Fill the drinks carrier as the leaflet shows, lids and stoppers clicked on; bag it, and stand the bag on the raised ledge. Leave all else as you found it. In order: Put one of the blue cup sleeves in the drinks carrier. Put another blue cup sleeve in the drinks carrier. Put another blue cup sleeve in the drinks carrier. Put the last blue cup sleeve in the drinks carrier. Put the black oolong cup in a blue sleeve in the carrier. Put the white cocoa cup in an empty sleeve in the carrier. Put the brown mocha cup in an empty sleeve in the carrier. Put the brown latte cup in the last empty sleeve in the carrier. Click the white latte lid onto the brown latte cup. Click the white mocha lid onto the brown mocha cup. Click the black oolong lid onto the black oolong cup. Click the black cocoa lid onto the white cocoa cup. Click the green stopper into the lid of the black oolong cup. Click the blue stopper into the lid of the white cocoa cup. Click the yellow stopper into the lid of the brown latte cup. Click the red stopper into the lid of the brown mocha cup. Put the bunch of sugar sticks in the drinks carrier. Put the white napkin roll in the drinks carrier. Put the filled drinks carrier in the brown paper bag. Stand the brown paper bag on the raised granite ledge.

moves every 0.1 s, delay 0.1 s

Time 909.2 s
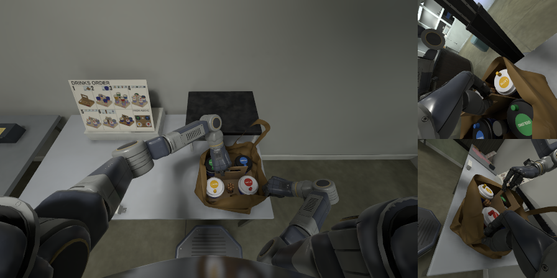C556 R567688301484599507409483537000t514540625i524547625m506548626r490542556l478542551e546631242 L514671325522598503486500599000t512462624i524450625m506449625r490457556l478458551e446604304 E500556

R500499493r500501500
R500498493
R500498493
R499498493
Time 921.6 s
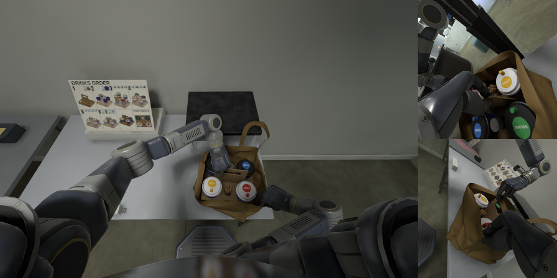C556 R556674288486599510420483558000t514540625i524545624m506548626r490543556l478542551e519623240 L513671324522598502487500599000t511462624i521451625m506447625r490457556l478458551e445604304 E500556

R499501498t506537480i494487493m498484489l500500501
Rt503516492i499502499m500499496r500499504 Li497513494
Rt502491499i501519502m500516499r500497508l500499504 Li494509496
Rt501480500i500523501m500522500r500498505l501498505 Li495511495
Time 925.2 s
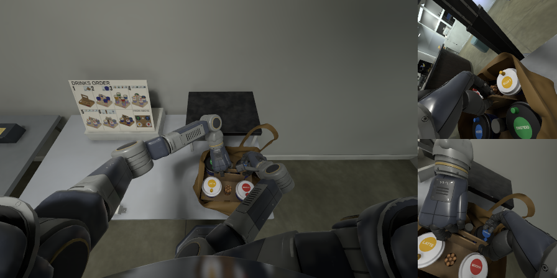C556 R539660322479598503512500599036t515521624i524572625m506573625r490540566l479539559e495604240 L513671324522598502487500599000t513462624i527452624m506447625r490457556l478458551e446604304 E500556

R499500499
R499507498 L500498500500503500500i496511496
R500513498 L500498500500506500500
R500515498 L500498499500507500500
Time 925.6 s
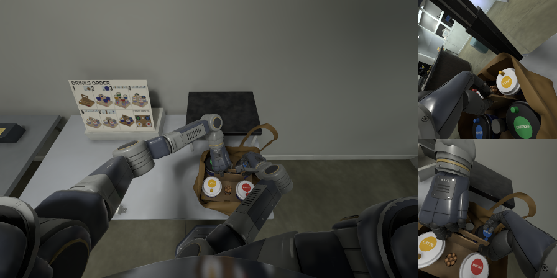C556 R539662322479598503512500599036t515521624i524572625m506573625r490540566l479539559e495605240 L514671324522598502490501600000t513461624i525451625m506447625r490457556l478458551e447603304 E500556

R499515498500499500500 L500498499501508500500
R500515498 L500498500501508500500
R500514499e502503502 L500498500500508500500
R499509499 L500498499500508500500
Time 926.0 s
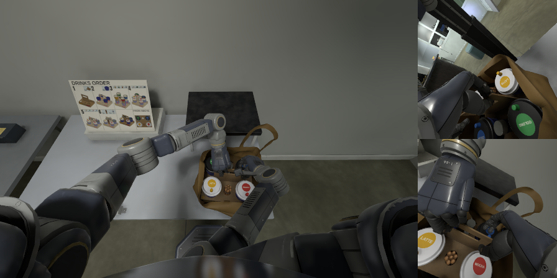C556 R539669322479598502511500599036t515521624i524572625m506573625r490540566l479539559e497607239 L513671325522598499502500600000t514462624i526450625m506448625r490457556l478458551e450601306 E500556

L500498499501507500500i494513493
R500499498500500499500 L499498499501504500500
R500499498 L499498499
hold
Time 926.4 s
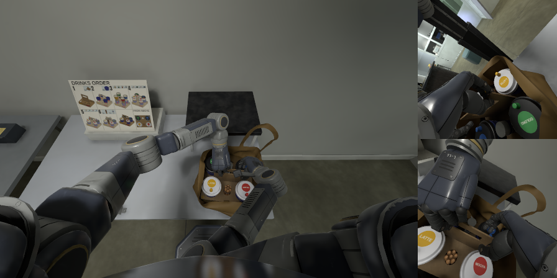C556 R538671321480598502511500599036t515521624i524572625m506573625r490540566l479539559e497607239 L513671324521598498511500599000t515462624i528450625m506449624r490457556l478458551e453600306 E500556

hold
hold
hold
R501499499 Lt507462479i492513494m498521485
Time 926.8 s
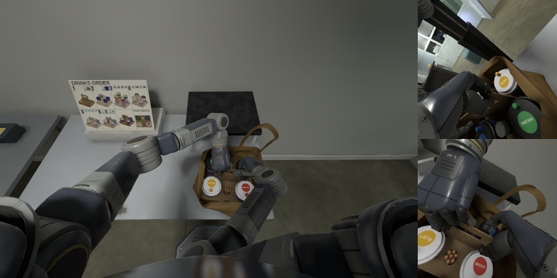C556 R538671321480598502511500599036t515521624i524572625m506573625r490540566l479539559e497607239 L513671325521598498511500599000t515462624i528450625m506449624r490457556l478458551e453600307 E500556

hold
hold
Li494515493
hold
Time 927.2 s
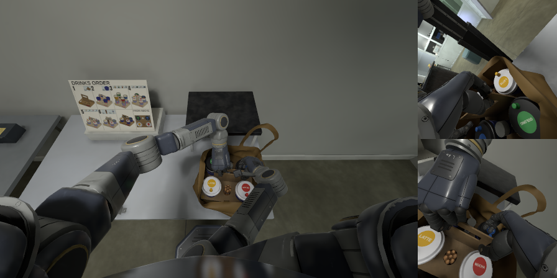C556 R539671322480598502511500599036t515521624i524572625m506573625r490540566l479539559e497607239 L513671325521598498511500599000t514462624i525449625m506449624r490457556l478458551e453600307 E500556

hold
L500498499500500500500
hold
hold
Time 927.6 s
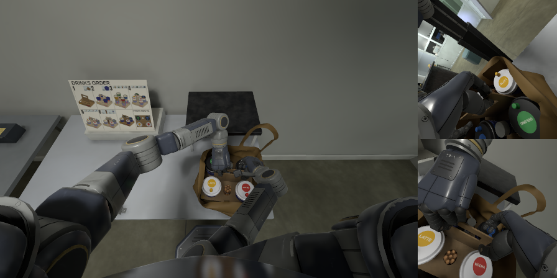C556 R539671322480598502511500599036t515521624i524572625m506573625r490540566l479539559e497607239 L513671325521598498511500599000t514462624i524449625m506449624r490457556l478458551e453600307 E500556

Rt500505500i500496500m500495500
hold
Ri500496500m500495500
Rt500504500i500496500m500495500 Lt507463480i495516492
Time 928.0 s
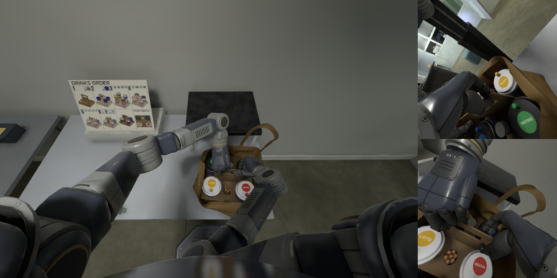C556 R539671322480598502511500599028t515526624i524569625m506568625r490540566l479539559e497607239 L513671325521598498511500599000t514462624i524449625m506449624r490457556l478458551e453600307 E500556

Ri500496500m500495500
Rt500504500i500496500m500495500
Rt500504500i500496500m500495500 Lt507463480i497517492
Rt499504500i500496500m500495500
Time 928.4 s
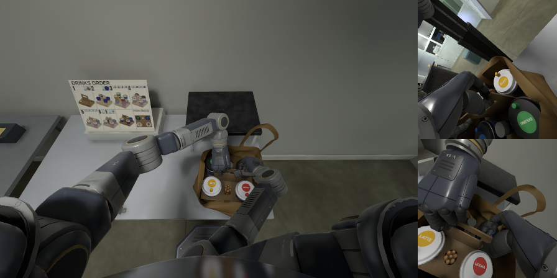C556 R539671322480598502511500599018t516530624i524564625m506562625r490540566l479539559e497607239 L513671325521598498511500599000t514462624i521449625m506449624r490457556l478458551e453600307 E500556

Rt499504500i500495500m500495500
Rt500504500i500495500m500495500 Lt505462480i494514493
Rt500504500i500495500m500495500
Rt500504500i499495500m500495500
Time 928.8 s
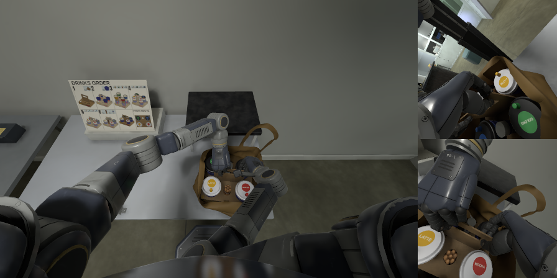C556 R539671322480598502511500599007t515535624i524558625m506556626r490540566l479539559e497607239 L513671325521598498511500599000t515462624i527450625m506449624r490457556l478458551e453600307 E500556

Rt500504500i499495500m500500499 Lt505462479i493512494m498520486
Rt500505500i500495500m500501499
Rt500502500i500499500m500499500 Li494514493
Rt501513495i498493497m500492497r500500499l500500499 Li495516493
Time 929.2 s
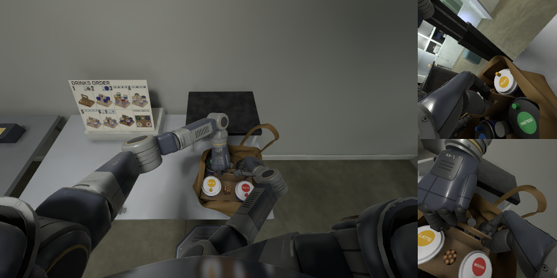C556 R539671322480598502511500599002t515538625i524554626m506555625r490540566l479539559e497607239 L513671325521598498511500599000t514462624i523449625m506449624r490457556l478458551e453600307 E500556

Rt503527487i496486493m499485493r500500497l501500497
Rt505537478i495480489m498481488 Lt505462480i494514493
Rt505536479r500500497l501501497
Ri495480490m498481489r500500497
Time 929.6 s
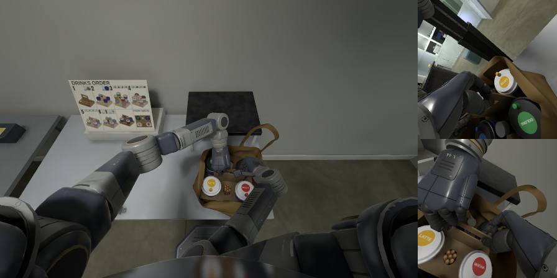C556 R539671322480598502511500599000t515541624i524553625m507553625r490540563l479539557e497607239 L513671325521598498511500599000t515462624i527450625m506449624r490457556l478458551e453600307 E500556

Rl500500498
Rr500500497l500500498
hold
R500498498r500501497l500501498 L500497499
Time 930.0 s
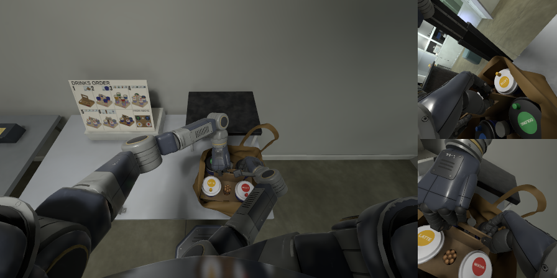C556 R539671322480598502512500599000t515540624i525553625m506553625r490540560l479540554e497607239 L513671325521598498511500599000t515462624i527450625m506449624r490457556l478458551e453600307 E500556

R500495498 L500495499
R500493499 L500492499
R499492499r500501498l500501499 L499491498
R500491498 L499490498500501500500
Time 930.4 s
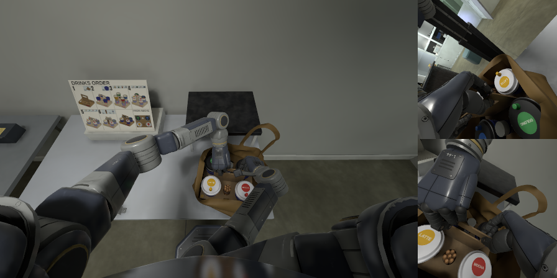C556 R539669321480598502511500599000t515540624i525553625m506553625r490541558l478541552e497607239 L513669324521598498510500599000t514462624i527450625m506449624r490457556l478458551e452600306 E500556

R500490498 L500491498t504462479m498519487
R500492499r499501499l500501499 L500492498
R500493499
hold
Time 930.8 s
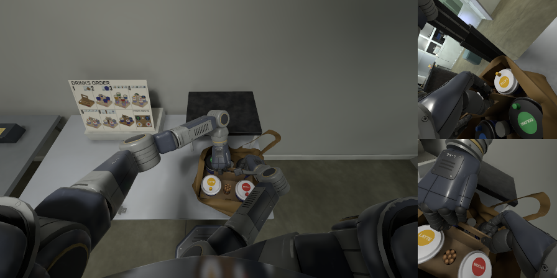C556 R539667321480598502512500599000t515540624i525553625m506553625r490542556l478542551e496606239 L513667324521598498511500599000t514462624i527450625m506449624r490457556l478458551e452599307 E500556

hold
hold
hold
L500497498
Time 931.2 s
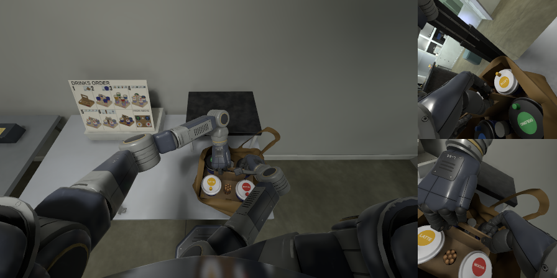C556 R539666321480598502512500599000t515540624i525553625m506553625r489542556l478542551e496606239 L513667324521598497511500599000t514462624i527450625m506449624r490457556l478458551e452599307 E500556

hold
L500498498t503462479i492515493m498519488
hold
hold
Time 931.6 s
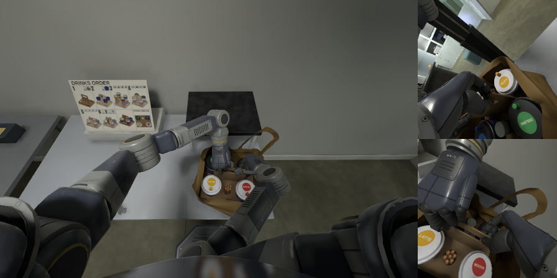C556 R539666321480598502512500599000t515540624i525553625m506553625r489542556l478542551e496606239 L513667324521598497511500599000t514462624i525450625m506449625r490457556l478458551e452599307 E500556

Li494517491m498519487
hold
hold
hold
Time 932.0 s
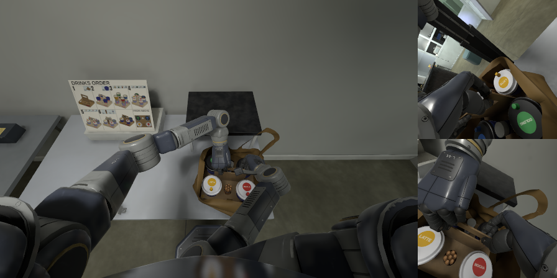C556 R539666321480598502512500599000t515540624i525553625m506553625r489542556l478542551e496606239 L513667324521598497511500599000t513462624i523449625m506449624r490457556l478458551e452599307 E500556

hold
hold
hold
hold
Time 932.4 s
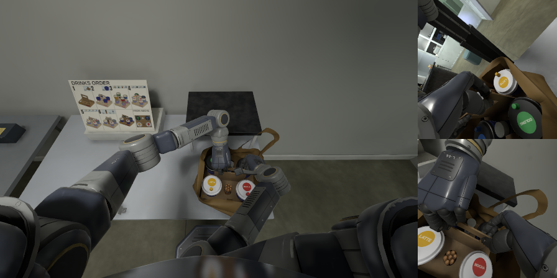C556 R539666321480598502512500599000t515540624i525553625m506553625r489542556l478542551e496606239 L513667324521598497511500599000t513462624i523449625m506449624r490457556l478458551e452599307 E500556

hold
hold
hold
R499498497500502501500 L501497499501503500500t503463480
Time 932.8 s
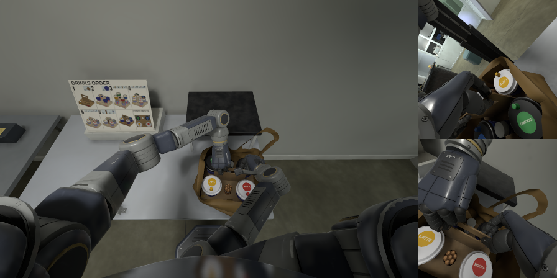C556 R539666321480598502512500599000t515540624i525553625m506553625r489542556l478542551e496606239 L513667324521598497511500599000t513462624i523449625m506449624r490457556l478458551e452599307 E500556

R500498496500505501500 L502497501501505500500
R500498496500506500500 L502497501500506500500
R499498495500505500500 L502497501500506500500
R499498495500505501500 L502497501500506500500
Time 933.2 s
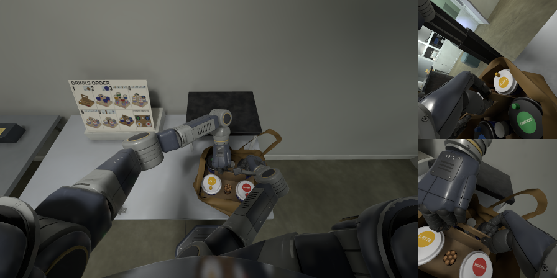C556 R539666320480598504518500598000t515540624i525553625m506553625r489542556l478542551e494604238 L514667325520598496518500598000t513462624i523449625m506449624r490457556l478458551e454598308 E500556

R498498496500506501500e495493498 L501497501500506500500
R498498496500506500500e497495495 L502497501501506500500
R499498495500506500500e497496494 L502497501501506500500
R499498495500506500500 L502497501500506499500
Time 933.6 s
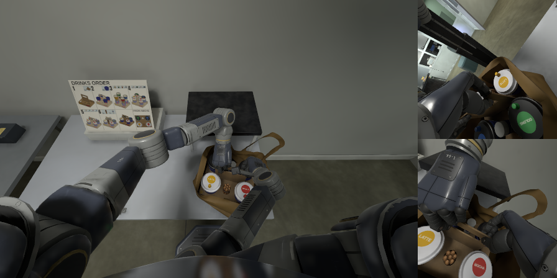C556 R539666319481598505527500596000t515540624i525553625m506552625r489542556l478542551e493601236 L514667326520598495527500596000t513462624i523449625m506449624r490457556l478458551e459596308 E500556

R498498496500506501500t506536479i494480490r500501500 L502497501500506499500
R498498496500506501500 L502497501500507500500
R499498496500506500500e497494497 L502497501500507500500t502463480m498519488
R499498496500505500500e499496495 L502497501501506500500
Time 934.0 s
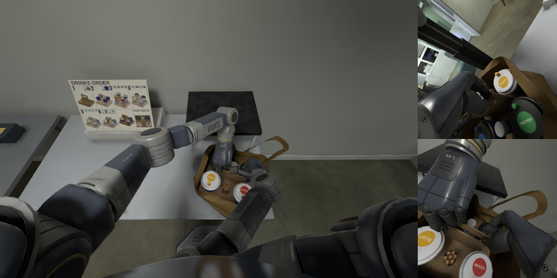C556 R539666318481598507536500593000t515540624i523553625m506553625r490543556l478542551e490598235 L515667327519598492536500593000t513462624i523449625m506449624r490457556l478458551e463594308 E500556

R499498496500505500500e498495497 L502497500501505500500
L501497500500504500500
hold
hold
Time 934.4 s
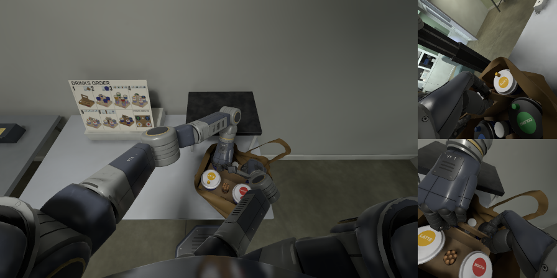C556 R539666317481598508541500591000t515540624i523553625m506552625r490543556l478542551e490596233 L516667328519598491542500591000t513462624i523449625m506449625r490457556l478458551e468592308 E500556

hold
hold
hold
hold
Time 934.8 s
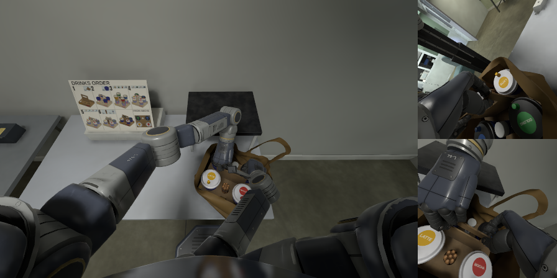C556 R539666317481598508541500591000t515540624i523553625m506552625r490543556l478542551e490596233 L516667328519598491542500591000t513462624i523449625m506449625r490457556l478458551e468592308 E500556

hold
hold
hold
Lt501463480i496516492
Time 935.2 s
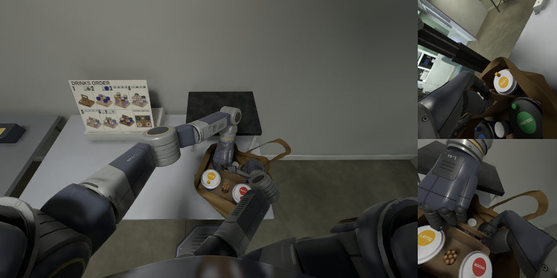C556 R539666317481598508541500591000t515540624i523553625m506552625r490543556l478542551e490596233 L516667328519598491542500591000t513462624i523449625m506449625r490457556l478458551e468592308 E500556

hold
Li496515493
Lt501462479i494513494m498518488
Lt501463480i496516492
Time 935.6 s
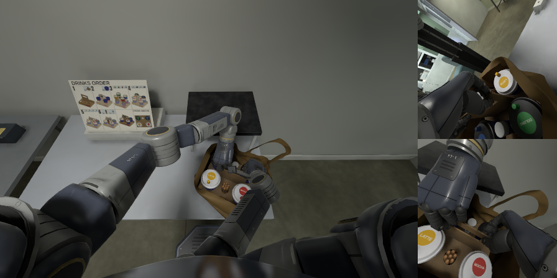C556 R539666317481598508541500591000t515540624i523553625m506553625r490543556l478542551e490596233 L516667328519598491542500591000t512462624i520449625m506449625r490457556l478458551e468592308 E500556

Li499520490
hold
Li496516493
Li496514493
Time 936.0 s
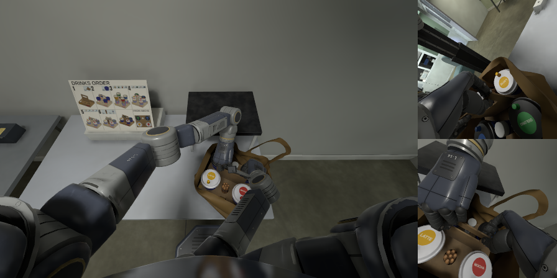C556 R539666317481598508541500591000t515540624i523553625m506552625r490543556l478542551e490596233 L516667328519598491542500591000t513462624i524450625m506449625r490457556l478458551e468592308 E500556

Lt500462479i495513494
hold
hold
hold
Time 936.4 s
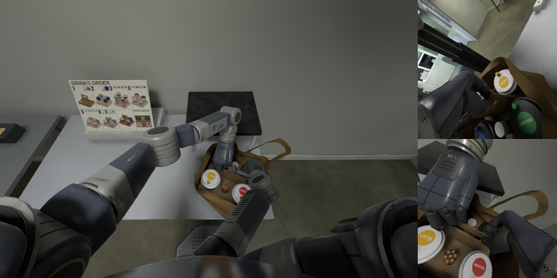C556 R539666317481598508541500591000t515540624i523553625m506552625r490543556l478542551e490596233 L516667328519598491542500591000t513462624i524449625m506449625r490457556l478458551e468592308 E500556

Li495515493
hold
hold
Li495513493
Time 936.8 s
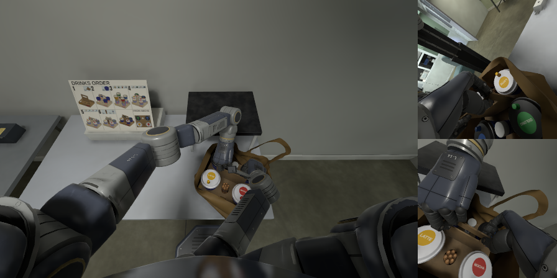C556 R539666317481598508541500591000t515540624i523553625m506552625r490543556l478542551e490596233 L516667328519598491542500591000t513462624i525450625m506449625r490457556l478458551e468592308 E500556

hold
R499498499500499500500 L499498497501499500500i494512494
R500497501500496500500 L498498496501495500500i493510495
R500497503500492500500 L498498495500492500500
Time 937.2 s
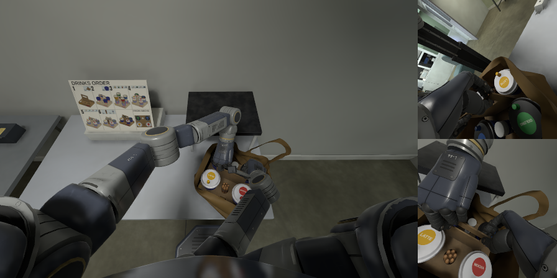C556 R539666318481598508540500592000t515540624i523553625m506552625r490543556l478542551e490596233 L516667328519598492540500592000t513462624i526450625m506449625r490457556l478458551e467592308 E500556

R500498503500490500500 L498498494500492499500t501463480i494514494
R499498503500491501500 L498498494500492499500i495516493
R499498503500491501500 L498497495500491500500i496517492
R499498504501491500500 L499497495500491500500i497519491
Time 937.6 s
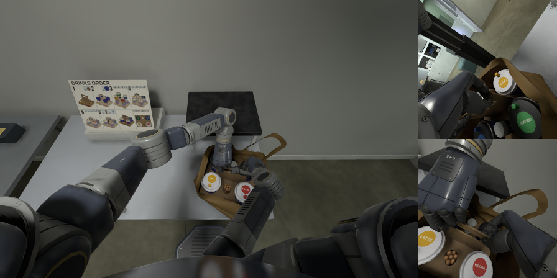C556 R540666319480598505527501596000t515540624i523553625m506552625r490543556l478542551e495603233 L515667327520598494527500596000t512462624i521449625m506449625r490457556l478458551e461595308 E500556

R499498504501491500500 L499497494500491499500e485504500
R499498503500491500500 L499497494500491499500i497517492e485504500
R499498503500491500500 L499498494500491500500i496515492e487505498
R499498503500491501500 L499498494500491500500e488506497
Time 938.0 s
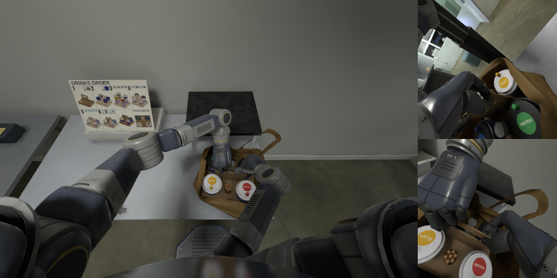C556 R540666322480598502513500599000t515540624i523553625m506552625r490543556l478542551e501610233 L514667325520598497513500599000t512462624i522449625m506449625r490457556l478458551e454598308 E500556

R499498503500491501500 L500497494501491499500t501463480i497517491e487507496
R498498503500491500500 L500497494501491499500e488506496
R498498504500491500500 L500498494500491499500e489506496
R498498503500491500500 L500498494500492499500i496515493e490506496
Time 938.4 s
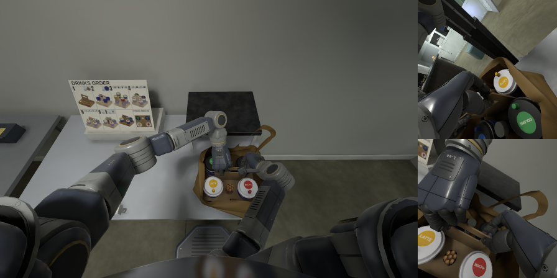C556 R539666324480598500499500600000t515540624i522553625m506552625r490543556l478542551e507616235 L514667324521598501499500600000t512462624i524450625m506449625r490457556l478458551e448601306 E500556

R498498503500491500500 L500498494500492500500e491506496
R498498503500491501500 L500497495500491500500e491505495
R498498503500491501500 L501497495500491500500i496516492e490505494
R498499502501493500500t505536480i496481490m498481488 L501498495501493499500e492505495
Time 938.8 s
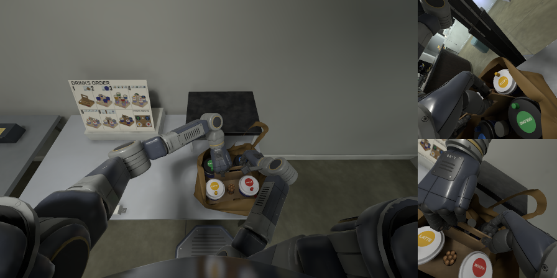C556 R539666326480598496485500599000t515540624i522553625m506552625r490543556l478542551e514621237 L514667322520598503485500599000t512462624i523449625m506449625r490457556l478458551e444604304 E500556

R498502500 L500502496501496499500e496504497
R498503499500499500500 L500504498i495513494
R499504499 L500504499
R499504499 L501504499
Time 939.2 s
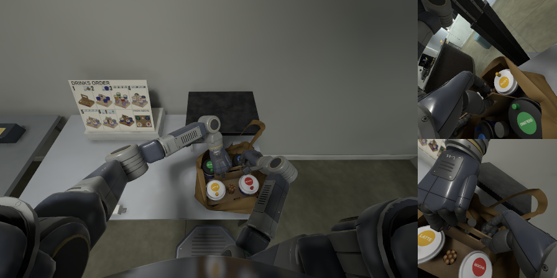C556 R539668326480598496480500598000t515540624i525552625m507552625r490543556l478542551e518622237 L514669321521598504480500598000t513462624i526450625m506449625r490457556l478458551e441606302 E500556

R499505498 L501505498
R499504498 L501503498
L500501499
hold
